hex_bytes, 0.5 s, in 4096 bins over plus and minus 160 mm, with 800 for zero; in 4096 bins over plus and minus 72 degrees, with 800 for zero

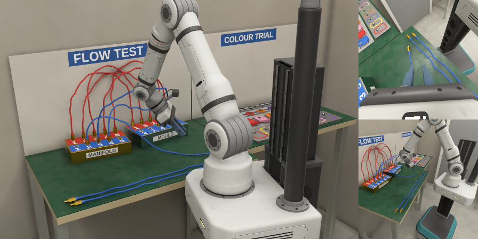R 0 603 1479, 61 79 6, -7 13 -99, 21. Base. Camera 1532, -1 35 94, 100 2 0

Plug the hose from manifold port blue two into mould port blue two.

8EA677BD87EE850706CE4800800800
